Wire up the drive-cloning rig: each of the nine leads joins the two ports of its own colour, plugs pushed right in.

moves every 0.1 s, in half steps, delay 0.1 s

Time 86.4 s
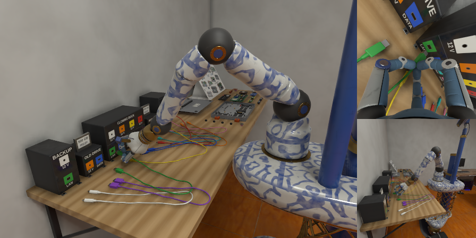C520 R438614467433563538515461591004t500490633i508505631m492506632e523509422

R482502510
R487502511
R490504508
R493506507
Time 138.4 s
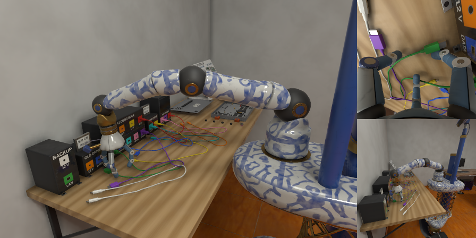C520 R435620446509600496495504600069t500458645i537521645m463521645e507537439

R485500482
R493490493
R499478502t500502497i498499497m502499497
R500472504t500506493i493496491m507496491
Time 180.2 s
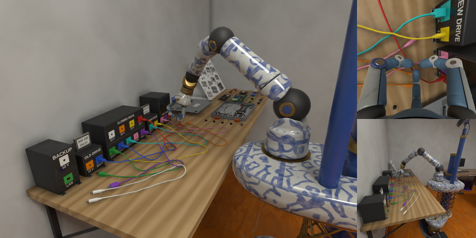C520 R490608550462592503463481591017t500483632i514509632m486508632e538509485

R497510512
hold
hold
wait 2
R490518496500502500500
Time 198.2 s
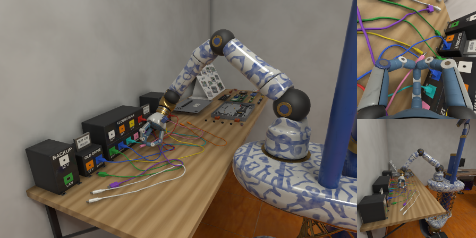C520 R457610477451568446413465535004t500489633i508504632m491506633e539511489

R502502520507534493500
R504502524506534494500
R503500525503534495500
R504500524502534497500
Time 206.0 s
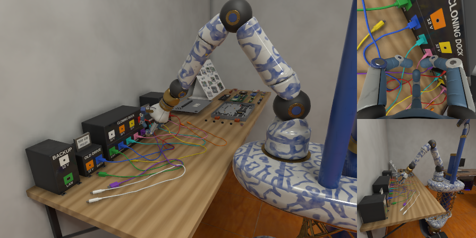C520 R460598489442578525497468595018t500483633i514509633m485509633e542490450

R485522413496478488500
R489544423495480490500
R491556445495482492500
R493554465496486495500
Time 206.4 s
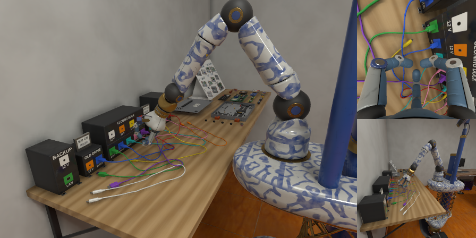C520 R458604470445582514481471594018t500483633i514509633m485509633e542489450

R496542484498492496500
R497526493499494497500e485510479
R497512498e494502487
hold
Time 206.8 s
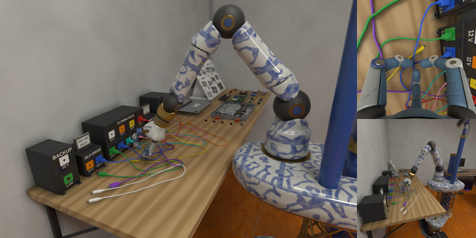C520 R458612466447584510474472592018t500483633i514509633m485509633e536494448

hold
hold
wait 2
R484504507499502495500
R469506512496504491500
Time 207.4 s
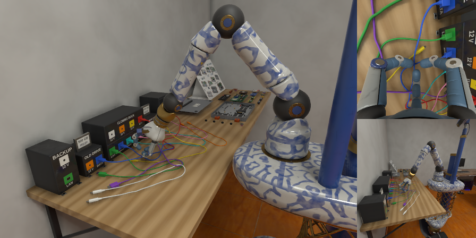C520 R457612466446584510474472592018t500483633i514509633m485509633e536494448

R460506515496506488500
R457504513495506485500
R460514511496506488500
R469524509496504491500
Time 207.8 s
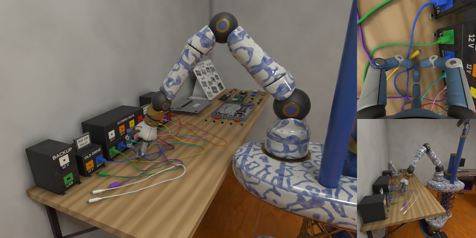C520 R450613468455589510475477594018t500483633i514509633m485509633e534499465

R487532502
R504534500
R511526497
R511516497
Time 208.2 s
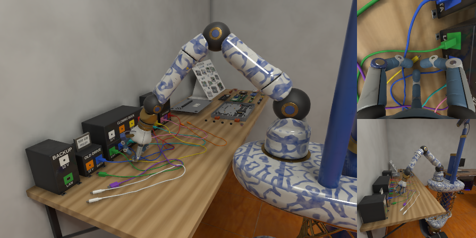C520 R447619468459591510476479595018t500483633i514509633m485509633e530505468

R507508500
hold
Rm501500500
hold
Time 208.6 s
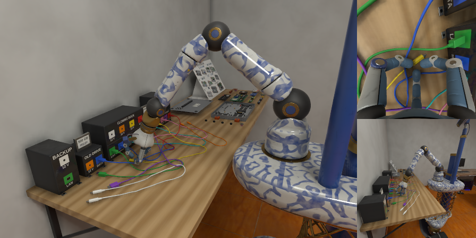C520 R449621467459591510476479595017t500483632i514509633m485509633e530504467

hold
R497506501500504500500
R497512498500506500500t500499500
R497514498501504498500m499500500
R499512502
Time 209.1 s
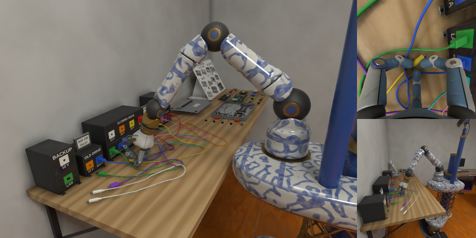C520 R449622467459591511479479595017t500483632i514509633m486509633e529505465

R498510503
Rt500499501m498499500
Ri501500500
Rt500502501i498498500m501498501
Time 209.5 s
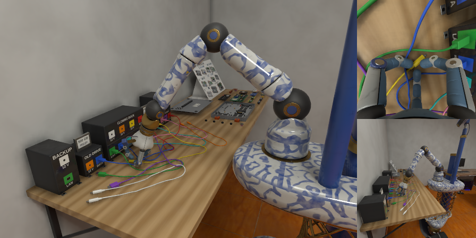C520 R449623467459591511479479595017t500483632i514509633m486509632e528505464

Rt500504501i496497500m503497501
hold
R500508504t500499500i496497500m504496500
Rt500502499i498499499m502498499
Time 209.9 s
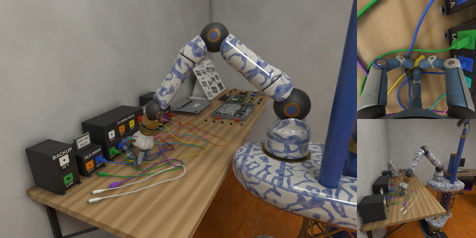C520 R449623466459591511479479595012t500486633i512507632m489508633e528505464

Rt500504497i495497497m504497496
Rm503497497
R500504504
R499496506t500504498m502497498
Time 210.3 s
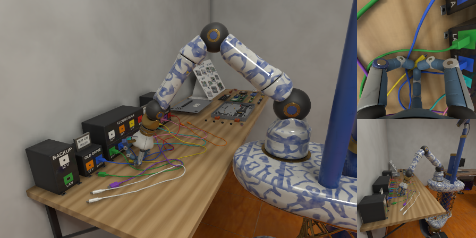C520 R449623466459591511479479595006t500487632i509505630m492506631e528505464

R497490505i498499500m502497498
R499482506t500502500i500500501m501498499
R499476509i501501502m500499500
R500472512i501501501
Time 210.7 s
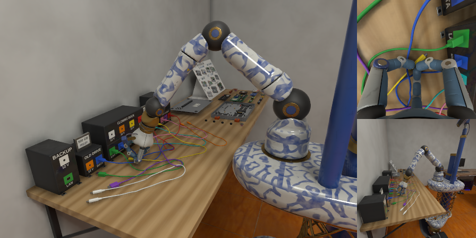C520 R449620467459591511479479595004t500488632i507504630m492506631e529504465

R502474513t500501500m501499500e515482491
R502476513t500501500i499500500e514482488
R501486510t500499501i501500501m499500501
Rt500501499i498499499m501499499
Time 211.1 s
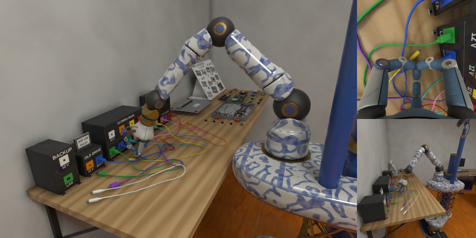C520 R450613469459591511479479595003t500490631i508505631m492505631e533501467

Rt500500501i501501501m499500501
Rt500501500i499499500m501499500
Rt500503499i497498498m504498498
Rt500500501i501501501m499501501
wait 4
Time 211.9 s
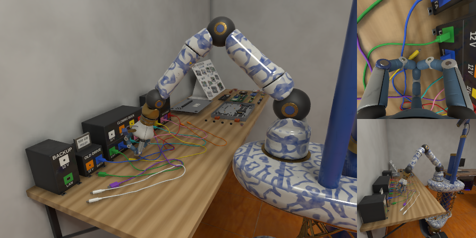C520 R450614469460591511479479595004t500490633i508505632m491505632e534501467

R492506505496500491500t500499500i501500501
R486510508495500481500t500493500i506503501m494503501
R483516508493502477500i506503500m494503500
R484520504493502477500
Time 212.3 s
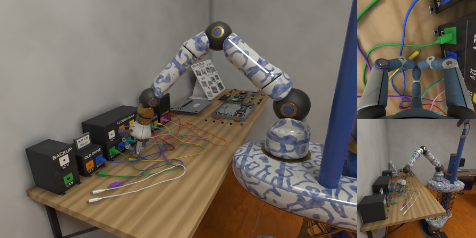C520 R448615470468594509477483596010t500486633i511506633m489506633e532504472

R492526502495500485500
R500530500
R507526500
R508520498
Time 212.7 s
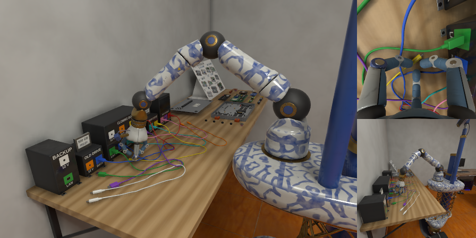C520 R447620469477597506476488596017t500483633i514508632m485508632e528512475

R506512501
hold
hold
R499502502
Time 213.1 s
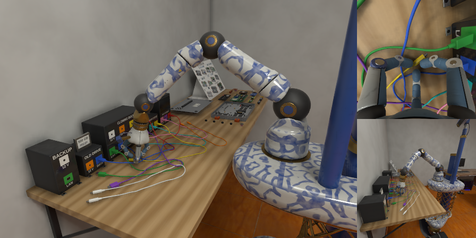C520 R449621469476597506476488596017t500483633i514508632m485508632e528512475

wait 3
R497508501501498498500
R497512498
R496510495500506500500
R497508493498512499500
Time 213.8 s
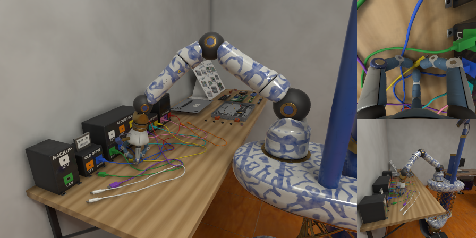C520 R448622468477597507476487596017t500483633i514508632m486508632e527513475

R496510495498510499500i501500501m500500501
R497514501
R501514503i502500503
Rt500503500i500499503m502499500
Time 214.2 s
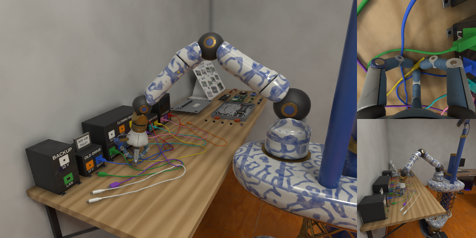C520 R448623467477597508482488598017t500483633i514508630m486508633e526513473

R501512503t500505500i498499503m504497500
Rm504497500
Rt500504500i498498502m500499500
Rm500500499
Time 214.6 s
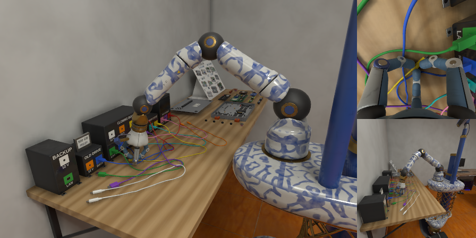C520 R448623467477597508482488598012t500488633i514508631m487507634e526513473

Ri497499502
hold
hold
Ri498499502
Ri498499503
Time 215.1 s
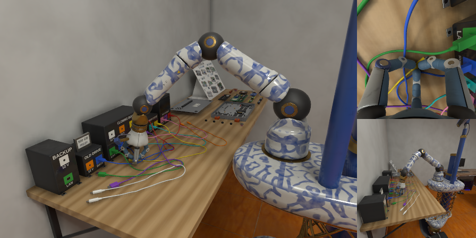C520 R448623467477597508482488598009t500489633i510506630m487508633e526513473

Rt500501499i501500502m502499499
Rt500504498i499499501m505497497
Ri500500501
R499508502t500504498m505496497
R498502503i499499501m505496497
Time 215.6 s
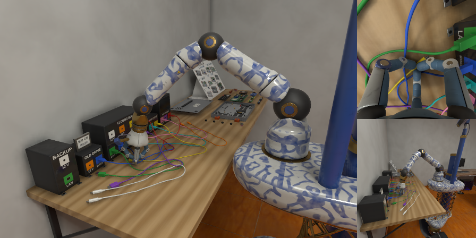C520 R448623467477597508482488598006t500490632i508505628m488508632e526513473

R497494505
R496486510t500504498
R497482512t500503499i501500502m503497498
R500480512t500502499i502501502m502497499
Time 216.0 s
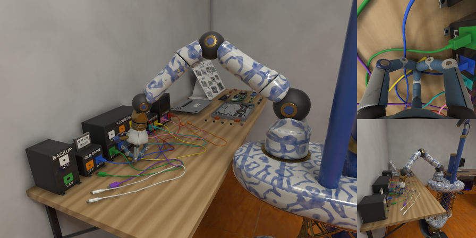C520 R448621468478597508482488598004t500491632i507504629m489508632e527512474

R500488507
Rt500503499i500500501m503497498
Rt500502499i500500501
hold
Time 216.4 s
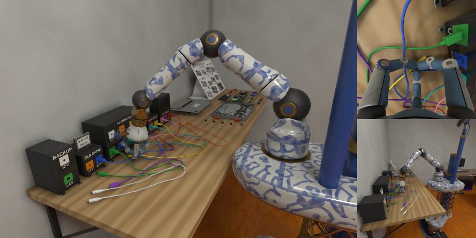C520 R448618469478597508482488598005t500492633i508505631m489508633e528511475

Rt500503498
hold
Rt500502498m502497498
R500502504t500502499
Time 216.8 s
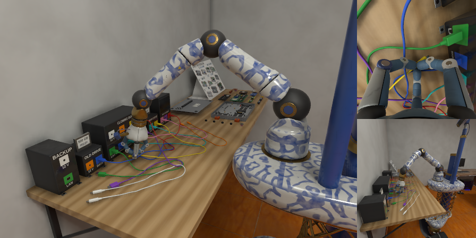C520 R448618469478597508482488598005t500492633i508505631m489508633e528511475

R500502504502502501500i501500501m501497499
R506494506505506508500t500501499i501501501m501498499e506472464
R511486509508510514500e513456447
R514480511511514521500e517448433
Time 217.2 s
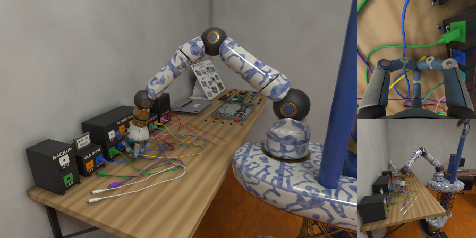C520 R449617470474596511485485598005t500492633i509505632m489507633e529509473

R517478515513518524500e516446416
R518476516515520525500e514450401
R518474520514520523500e512462385
R517472527515520521500e510474377
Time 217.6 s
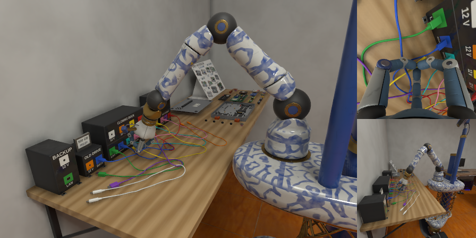C520 R452611473459588525502473596006t500491633i509506632m489507633e533498458

R515468530515522518500e507488373
R512470531514520516500e504500378
R507476527513516513500e501512388
R508480529512516512500t500502499e501516407
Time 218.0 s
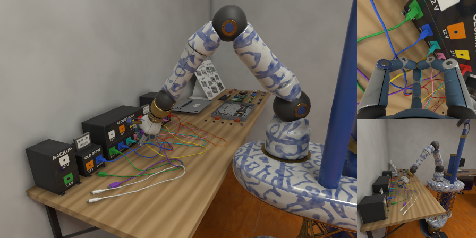C520 R455604480452578540520466592006t500491633i509506632m489507633e534495435

R510476537513518513500e513496471
R511468544515516518500e523476523
R511464551513512517500e523474528
R505462550511506513500e522480518
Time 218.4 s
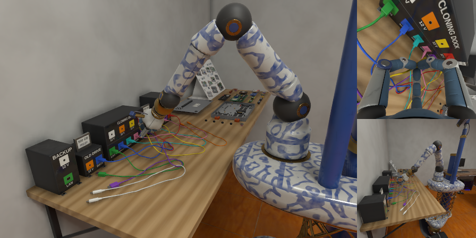C520 R457596487449568552534460585006t500491633i509506632m489507633e536495430

R503464549507498507500
R501468548503492502500
R499484537497486493500
R495502523491478485500
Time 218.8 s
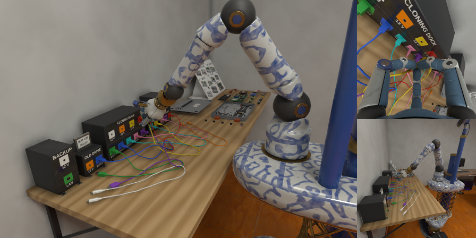C520 R458588497445564553534458585006t500491633i509506632m489507633e540490437

R495516511487474483500
R496522507486472484500
R488528509488474486500
R478532513488476488500
